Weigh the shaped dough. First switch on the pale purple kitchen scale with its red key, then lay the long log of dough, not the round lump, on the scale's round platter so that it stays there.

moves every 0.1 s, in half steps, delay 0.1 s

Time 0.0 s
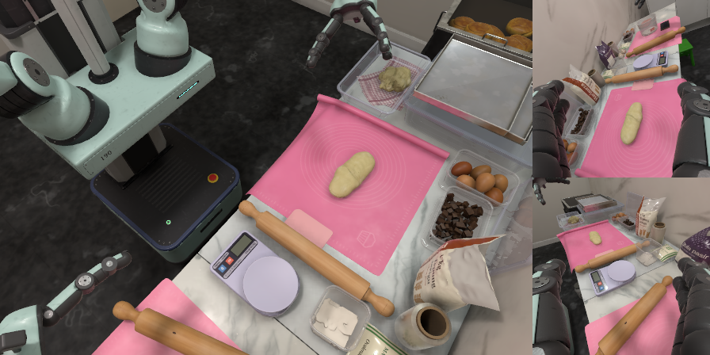C558 R443635272583539540539512409152t500408677i515590678m485590678e358563315 L544632419483531407414541530152t500592677i515409678m485409678e489553496

hold
R505504505498500502500t500504500i500497500m500497500 L503506493502500500500t500496500i500504500m500504500
R514510514495498505500t500507500i500493500m500493500 L506514485506500499500t500493500i500508500m500508500
R528518526487498508500t500510500i500490500m500490500 L511526470512502498500t500490500i500510500m500510500
R541526538480496513500t500510500i500490500m500490500 L517536457520502499500t500489500i500510500m500510500
R550534549471494521500t500509500i500490500m500490500 L523548444532504497500t500491500i500510500m500510500
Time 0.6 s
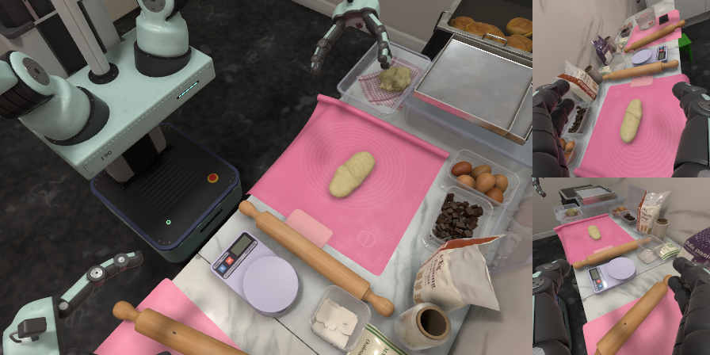C558 R447638276581545538539508408142t500417677i515581679m485581679e360561317 L546637414482537409415540533142t500583677i515419678m485419678e491554494

R555542552464492526500t500507500i500489500m500489500 L526558435542504495500t500493500i500510500m500510500
R553544552460492531500t500506499i500490499m500490499 L526564433548504494500t500494500i500511500m500511500
R550546549458492531500t500506499i500490499m500490499 L524564435550504494500t500494500i500511500m500511500
R548544547456492531500t500506500i500491500m500491500 L524568437552504494500t500494500i500510500m500510500
R545548543456492531500t500507500i500495500m500495500 L523572440551504492500t500493500i500504500m500504500
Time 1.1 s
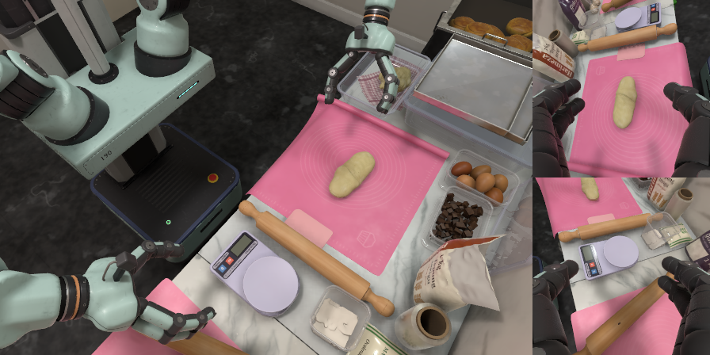C558 R461651288564573524547488412114t500429676i515565678m485565678e369552328 L552654398480569431418527550114t500571677i515435678m485435678e496557476

R543552542458494531500t500508500i500496500m500496500e554480546 L519578444551504492500t500492500i500503500m500503500
R543558542458494531500t500501500i500496500m500496500e562488543 L518582448547504492500t500500501i500503500m500503500
R541566540458492531500t500512501i500487500m500487500e576498544 L515578457539502494500t500490501i500513500m500513500
R541574540460492529500t500499500i500499500m500499500e593506550 L511572468530502495500t500501499i500501500m500501500
R534574535465494524500t500502500i500503500m500503500e598512553 L509558480518500497500t500497499
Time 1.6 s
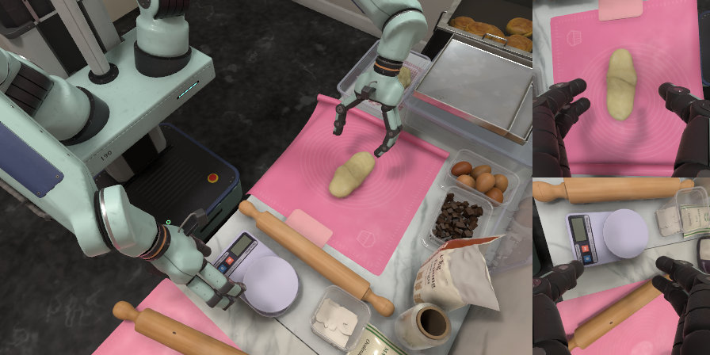C558 R472667298540592497558472424094t500439677i515555678m485555678e384548339 L557675386482592464421509561095t500563678i515445678m485445678e498568448

R526570526475496518500t500498499e593518550 L504542487508500499500
R517560518484498513500i500503500e572520535 L501524494
R508546511m500501500e545518517 L500510498
R503528504 L500502500
Li500499500m500499500
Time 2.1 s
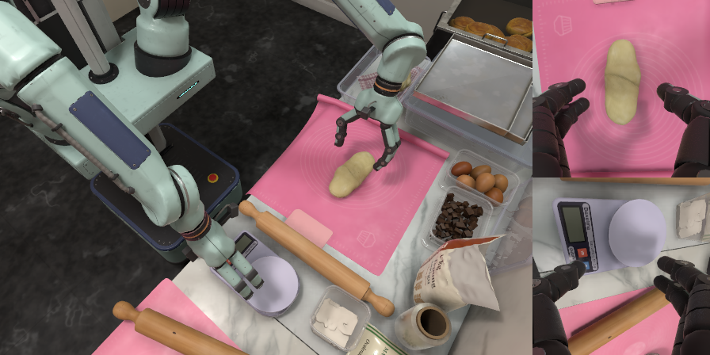C558 R477682303529594483564468430100t500438676i515560678m485560678e404552348 L558683383483594469421506561100t500563677i515440678m485440678e500575440

hold
hold
hold
R502504502
R504506501
R507508503
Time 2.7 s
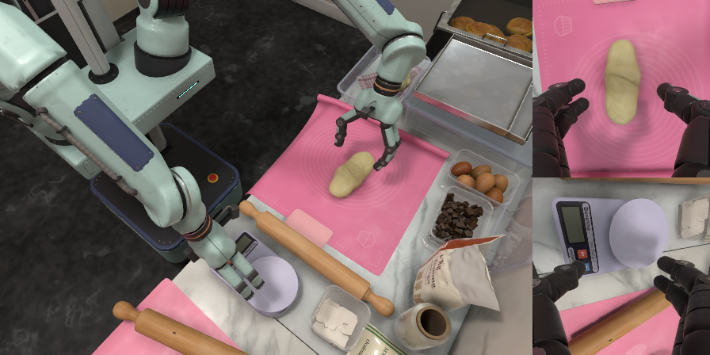C558 R478683303529594483564468430100t500438676i515560678m485560678e405553348 L558682383483594469421506561100t500563677i515440678m485440678e500575440

R506508501
R507508503
R506506501
R506506501
R504506501
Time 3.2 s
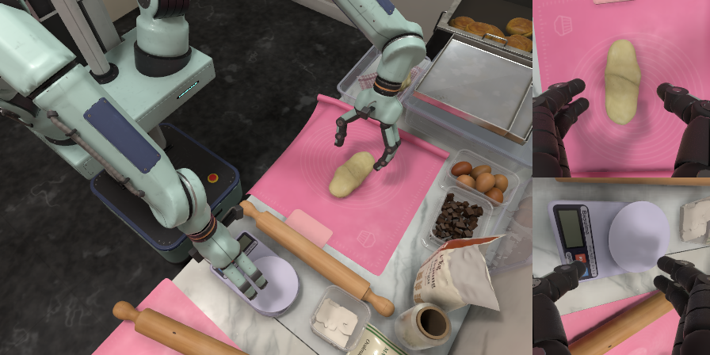C558 R479685304529594483564468430100t500438676i515560678m485560678e407555348 L558682383483594469421506561100t500563677i515440678m485440678e500575440

R505508503
R505508503
R504510501
R504510501
R504510501
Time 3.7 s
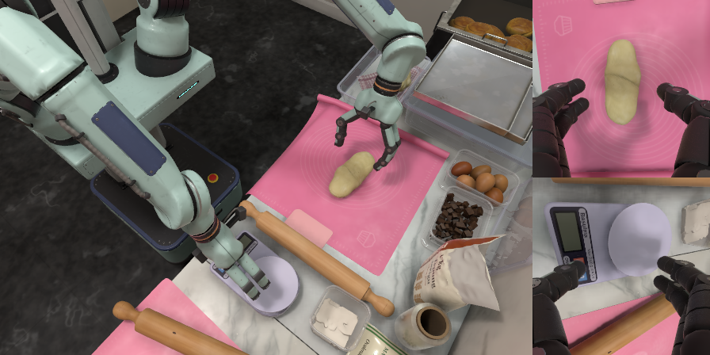C558 R481688304529594483564468430100t500438676i515560678m485560678e409557347 L558682383483594469421506561100t500563677i515440678m485440678e500575440

R502508502
R500508500
R500506500
R500506500
R500506500
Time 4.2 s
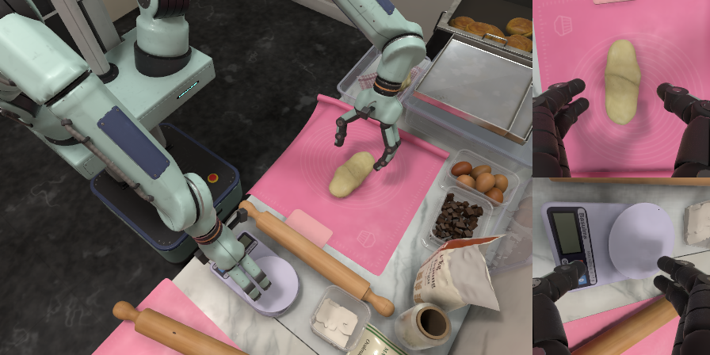C558 R481690304529594483564468430100t500438676i515560678m485560678e410558347 L558682383483594469421506561100t500563677i515440678m485440678e500575440

R500508500
R500508500
R500508500
R498508500
R500500500
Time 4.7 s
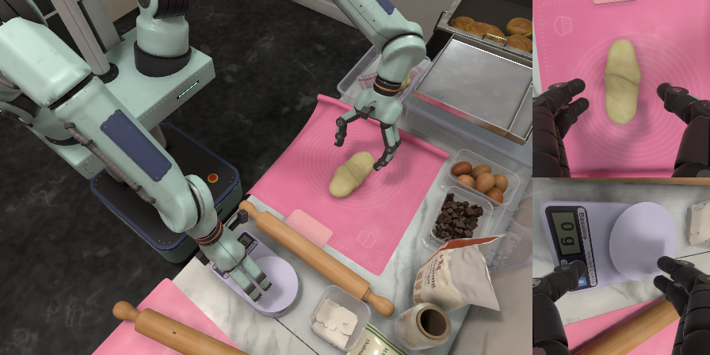C558 R481691304529594484564468430099t500438676i515560678m485560678e411559346 L558682383483594469421506561100t500563677i515440678m485440678e500575440

hold
hold
Rt500499501
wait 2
R498490500
R498478500t500499500
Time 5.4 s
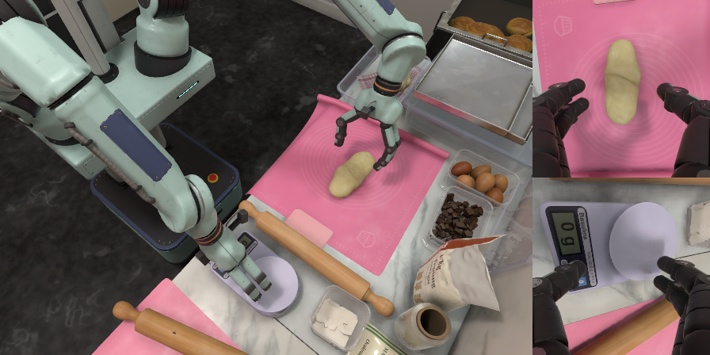C558 R481691304529594484564468430100t500438677i515560678m485560678e411558346 L558682383483594469421506561100t500563677i515440678m485440678e500575440

R500466500
R502464500t500500499
R502476500
hold
hold
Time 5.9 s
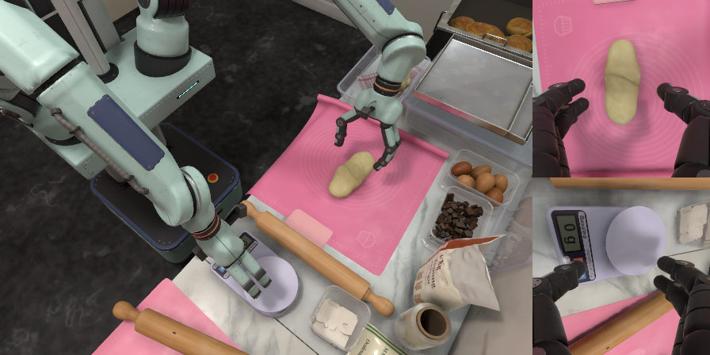C558 R481684304529594483564468430100t500438677i515560678m485560678e408555348 L558682383483594469421506561100t500563677i515440678m485440678e500575440

hold
hold
R496484499 L497514496
R491466497 L496530490
R481446493 L494552487500502500500
R466436489 L494564487
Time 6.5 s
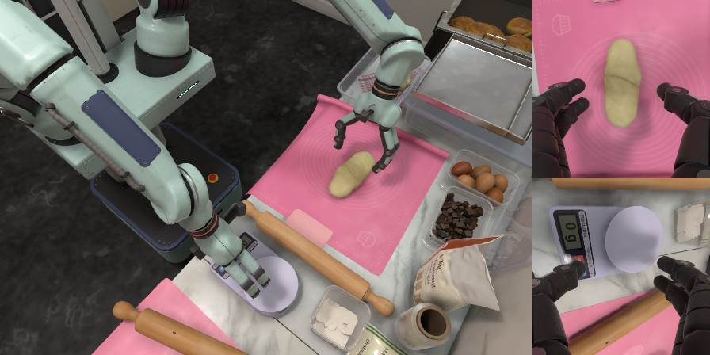C558 R480681304530594483564468430100t500438676i515560678m485560678e406553349 L557686382483594469421506561100t500563677i515440678m485440678e501577439

R450434482 L494564489500502500500
R438438478 L496550490t500498500i500501500m500501500
R429446475 L497538494t500494500i500505500m500505500
R427452473 L498528498t500491500i500508500m500508500
R425456474 L500514500t500489500i500511500m500511500
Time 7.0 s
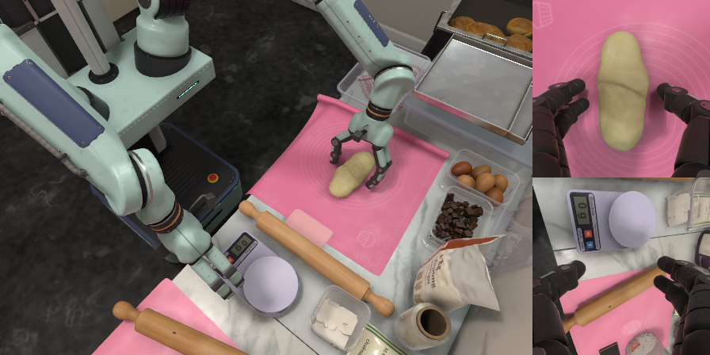C558 R467664299530594483564467431100t500438676i515560678m485560678e388543350 L556700379482594470422505563097t500561677i515441678m485441678e504585436

R423460474 L500506500i500511500m500511500
R421462472 Lt500494500i500512500m500512500
R418466471 Lt500494500i500512500m500512500
R423470472 Lt500492500i500512500m500512500
R429474475 Lt500489500i500512500m500512500
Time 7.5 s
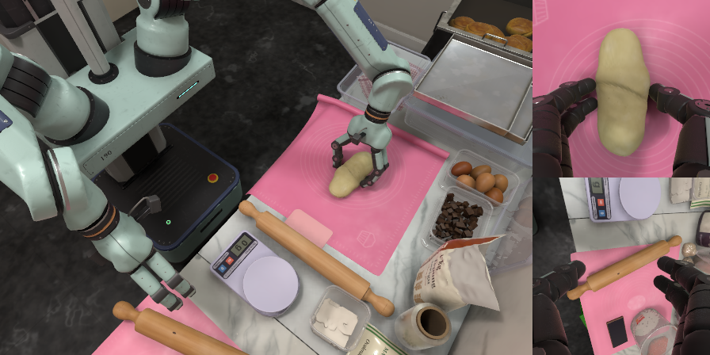C558 R446654292530594483564467431100t500438676i515560678m485560678e368537350 L556702379483594470422506563072t500550677i515457678m485455678e504586436

R446480480 Lt500488500i500513500m500513500
R464486488 Lt500500499i500513499m500513499
R483494495 Lt500502499i500501499m500514499
R495498497 Lt500494499i500505499m500504499
Lt500482497i500510497m500509497
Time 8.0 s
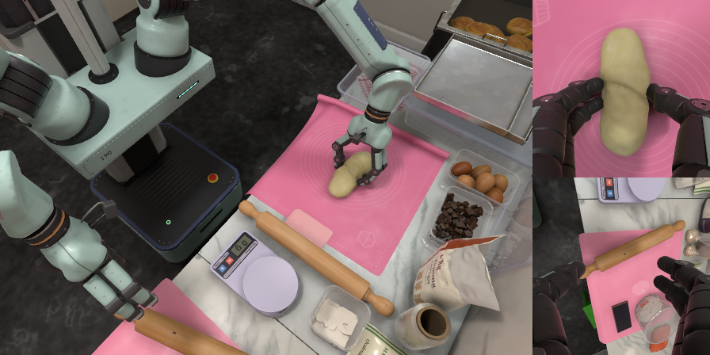C558 R433649288530594483564467431100t500438676i515560678m485560678e358536351 L556701379483594469422507563060t500548677i515466679m485465679e504586436

R500500500 Lt500473494i500518495m500515495
Lt500474493i500519494m500518495
Lt500478494i500518495m500517496
Lt500482495i500517495m500516496
Lt500483495i500516496m500516496
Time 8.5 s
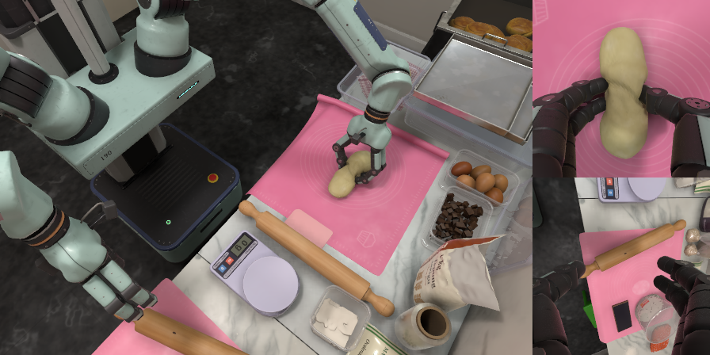C558 R433649288529594483564468430100t500438676i515560678m485560678e358536351 L556702379483594469422506563035t500530674i515474676m485471676e504586436

Lt500483495i500516496
Li500516496m500515496
Lt500484495i500516496m500515496
Lt500484495
Li500515495m500514496
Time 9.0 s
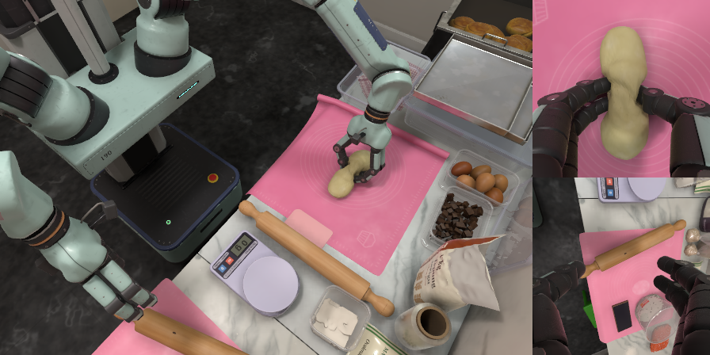C558 R433649288529594483564468430100t500438676i515560678m485560678e358536351 L556702379483594469422506563025t500525674i515479677m485477676e504586436

Lt500484495i500515495m500514496
L498494500t500488497i500512497m500511498
L498482500t500491498i500510498m500509499
L500464498t500494499i500508498m500507499
L502444498t500495499i500506498m500505499
L499432496i500507498m500506498
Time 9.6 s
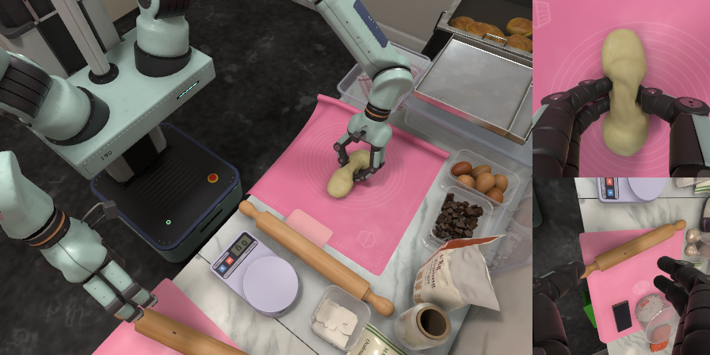C558 R433649288529594483564468430100t500438676i515560678m485560678e358536351 L556699380482594470422506563024t500526675i515480678m485478677e503584437

L495428495t500492498
L495436493
L497454494t500492498
L497474496m500506499
L500488498
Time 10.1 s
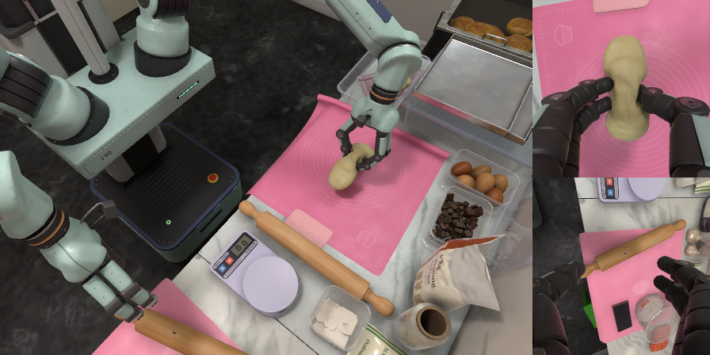C558 R433649288529594483564468430100t500438676i515560678m485560678e358536351 L555683378483594470422506563025t500527676i515481678m485478677e499576438

hold
hold
hold
hold
hold
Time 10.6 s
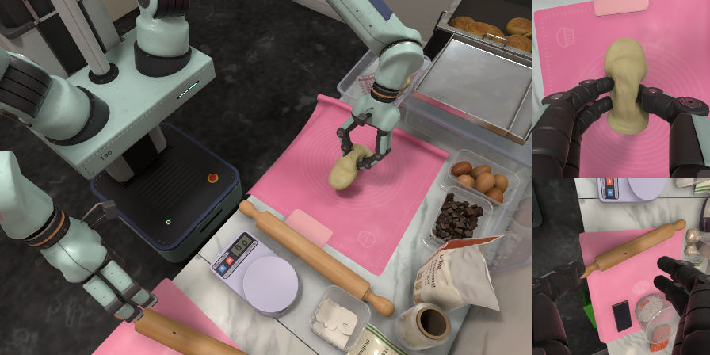C558 R433649288529594483564468430100t500438676i515560678m485560678e358536351 L555682378483594470422506563025t500527676i515481678m485478678e499575438

hold
hold
hold
hold
hold
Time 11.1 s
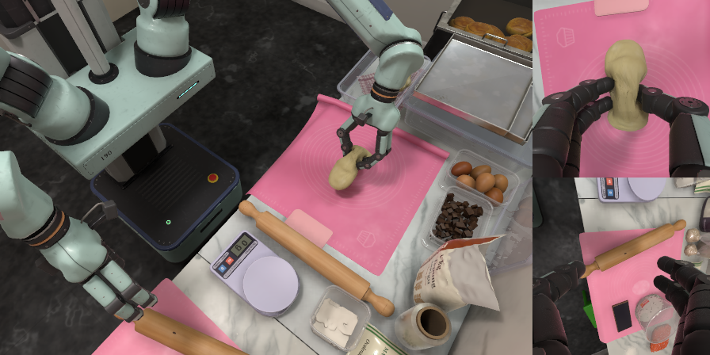C558 R433649288529594483564468430100t500438676i515560678m485560678e358536351 L555682378483594470422506563024t500527676i515482678m485479678e499575438

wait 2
L492488491i500506498
L485476480
L472462464500496500500m500506498e471476482
L464454453500488500500e462468476
L454448439500482500500
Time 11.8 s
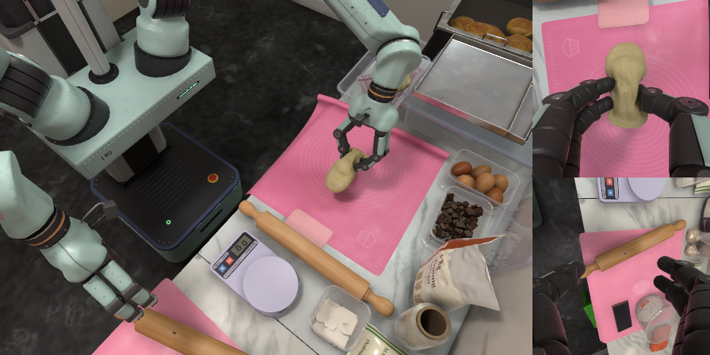C558 R433649288529594483564468430100t500438676i515560678m485560678e358536351 L550675371484594469420506559023t500526676i515482678m485479678e494571435

L446446428500478500500
L441450420500474500500
L438460419502472500500
L436468417502470500500
L436476415500468500500
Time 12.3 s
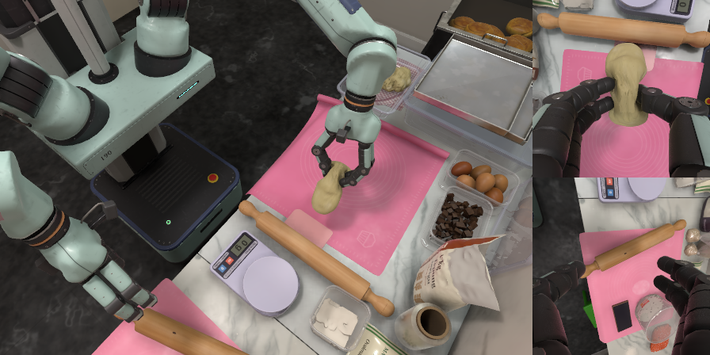C558 R433649288529594483564468430100t500438676i515560678m485560678e358536351 L536665353491594467409506541023t500526676i515482677m485480678e482563428

L435482413500466500500
L435488413500466500500e426500443
L433492411498468500500
L433496411500470500500i500506499
L435500413500470498500
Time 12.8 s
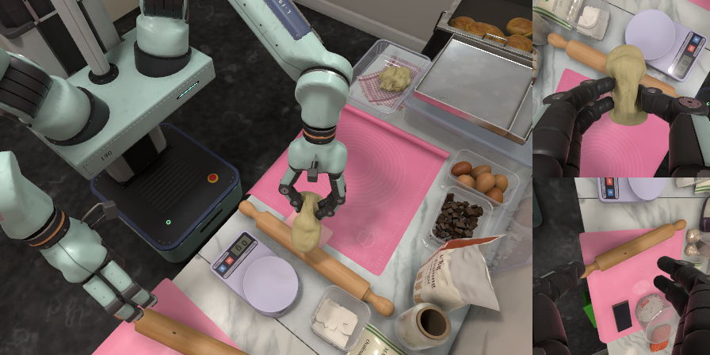C558 R433649288529594483564468430100t500438676i515560678m485560678e358536351 L517662327501594466401505510022t500526676i515483677m485480677e460563412

L433506413500472498500
L436516415500476500500t500492498i500506498
L440532418498480500500
L448554429498486498500
L459570444500492498500m500506499
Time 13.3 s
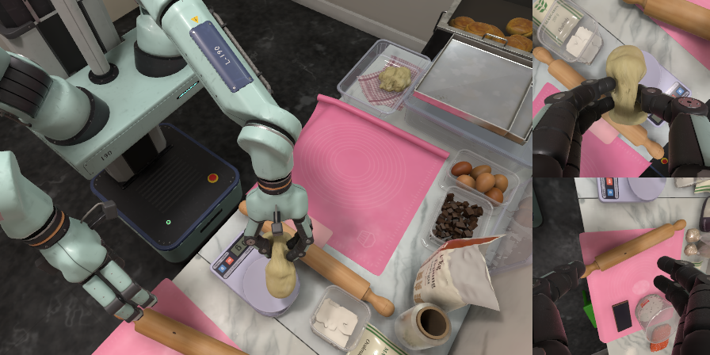C558 R433649288529594483564468430100t500438676i515560678m485560678e358536351 L502667307508594467401505490021t500526677i515483678m485480677e447572400

L472574464i500506498
L487570482498500500500
L495558495t500492497e500528486
L498550500
L500540502i500506498
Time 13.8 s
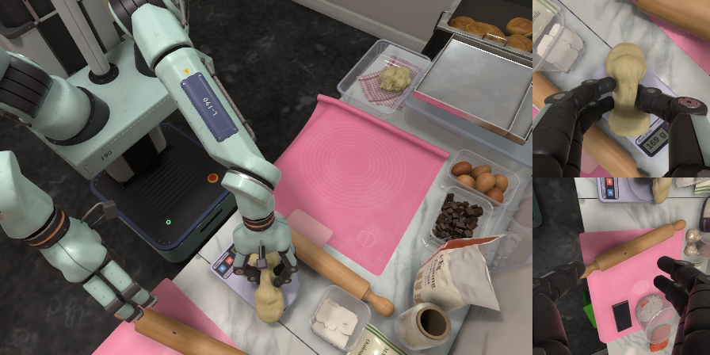C558 R433649288529594483564468430100t500438676i515560678m485560678e358536351 L496685300509594467401506488020t500525676i515484678m485481678e443585391

L503532504
L502518502
hold
hold
hold
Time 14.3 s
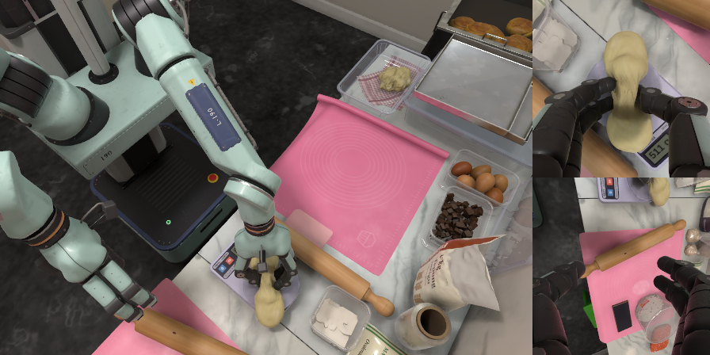C558 R433649288529594483564468430100t500438676i515560678m485560678e358536351 L496691300509594467401506488020t500525676i515484678m485481678e444588390

L500502500t500495499i500504499m500503499
Lt500502500i500495500m500495500
Lt500509500i500484500m500486500
Lt500511500i500482500m500484500
Lt500511500i500485500
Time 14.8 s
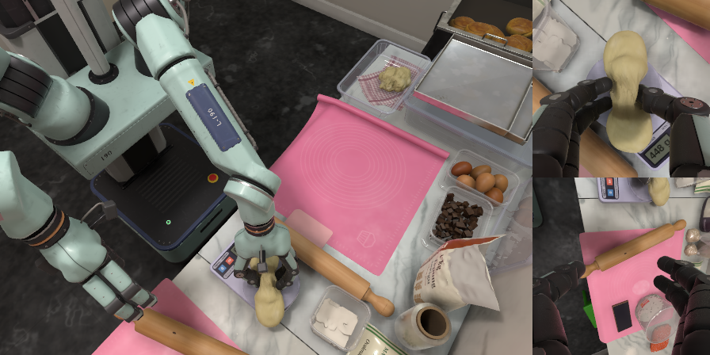C558 R433649288529594483564468430100t500438676i515560678m485560678e358536351 L496691300509594467401506488032t500530676i515475678m485474678e444588390

Lt500506500
Lt500502500i500497500
hold
L500492502t500503500i500496500m500496500
L500482502t500507500i500493500m500493500
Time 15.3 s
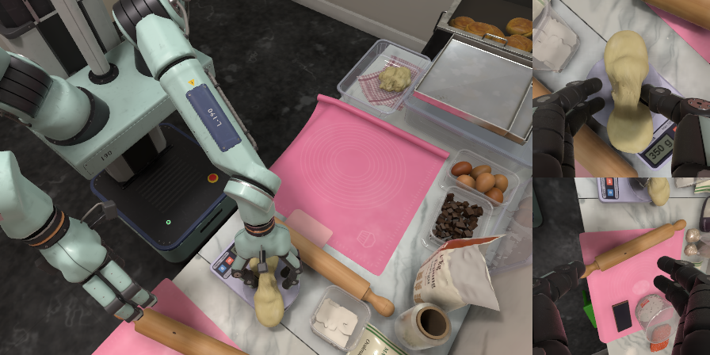C558 R433649288529594483564468430100t500438676i515560678m485560678e358536351 L496690301509594467401506488051t500538676i515464678m485464678e444588390

L499468504t500510500i500490500m500490500
L497458507t500510500i500490500m500490500
L496444511t500501500i500499500m500499500
L492426515t500501500i500498500m500498500
L490416524t500503500i500496500m500496500
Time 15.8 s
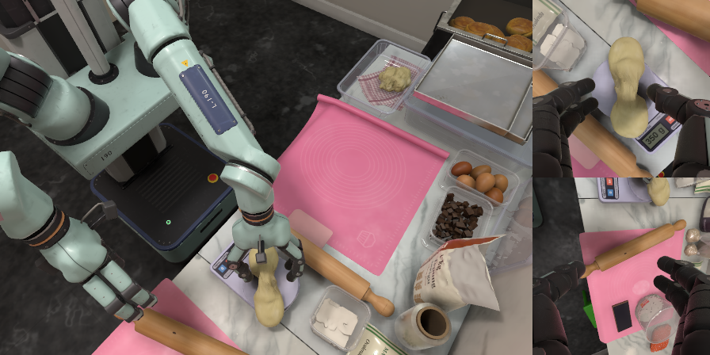C558 R433649288529594483564468430100t500438676i515560678m485560678e358536351 L496680302509594466401506488070t500547676i515455678m485455678e443582393

L487412532t500508500i500492500m500492500
L484412541t500511500i500489500m500489500
L481416546t500512500i500489500m500489500
L483424545t500512500i500488500m500488500
L483436543t500511500i500488500m500488500
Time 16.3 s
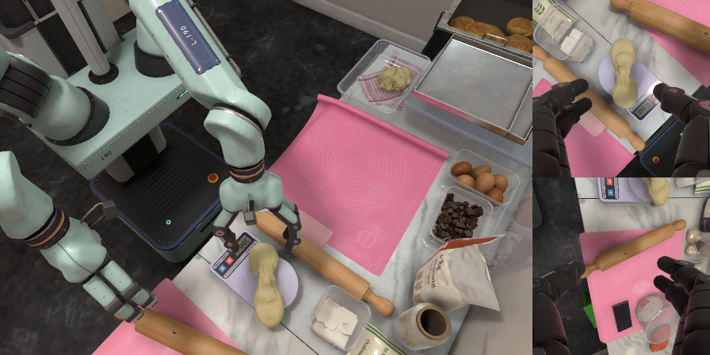C558 R433649288529594483564468430100t500438676i515560678m485560678e358536351 L492657312510593466401506488094t500559676i515443678m485443678e437565403

L485454535t500511500i500488500m500488500e476464530
L490468526t500512500i500489500m500489500
L494482515t500510500i500491500m500491500
L497492507
Lt500502500
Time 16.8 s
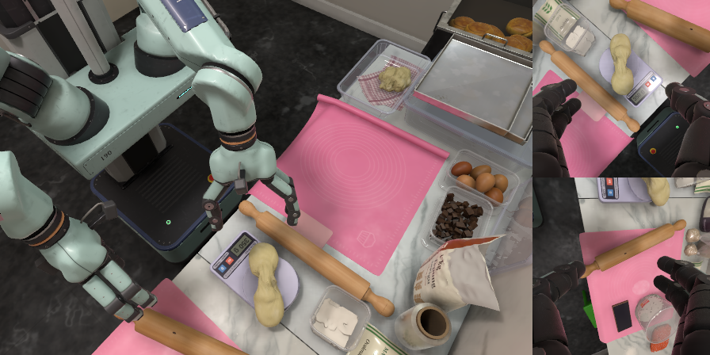C558 R433649288529594483564468430100t500438676i515560678m485560678e358536351 L489647319509594466401506488128t500576677i515426679m485426678e433555411

hold
hold
hold
hold
hold
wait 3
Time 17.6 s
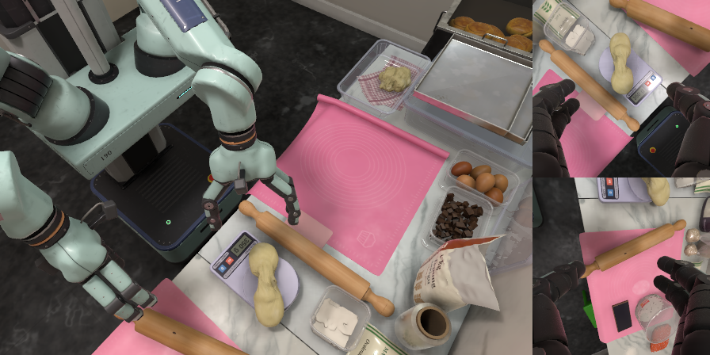C558 R433649288529594483564468430100t500438676i515560678m485560678e358536351 L489648319509594467401506488129t500577677i515425679m485425678e433555411

hold
hold
hold
hold
hold
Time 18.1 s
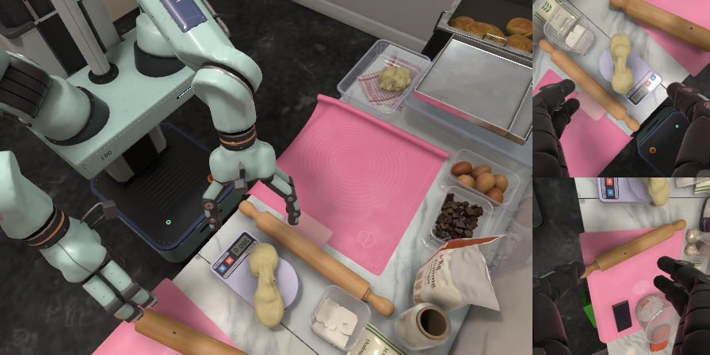C558 R433649288529594483564468430100t500438676i515560678m485560678e358536351 L489648319509594467401506488129t500577677i515425679m485425678e433555411

hold
hold
hold
hold
hold
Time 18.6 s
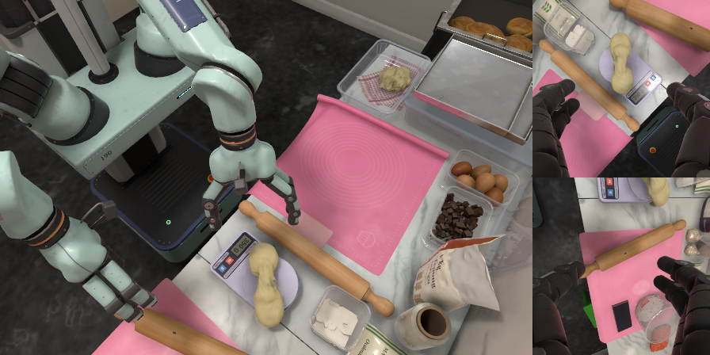C558 R433649288529594483564468430100t500438676i515560678m485560678e358536351 L489648319509594467401506488129t500577677i515425679m485425678e433555411

done
